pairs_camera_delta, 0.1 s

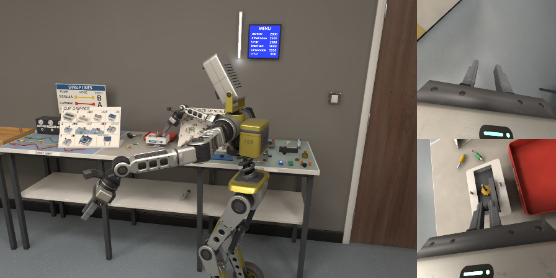R -309 -58 2318, -65 73 22, 17 -15 98, 11. L -428 260 1140, -61 79 5, -29 -29 91, 34. Base. Camera 1591, 1 -96 -29

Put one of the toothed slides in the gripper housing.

R: position x=+0 y=+1 z=+1 rotation rx=+0.0 ry=-0.1 rz=+0.1 grip=-11 | L: position x=+0 y=+0 z=+0 | base forward=+0 left=+0 turn_left=+0.0
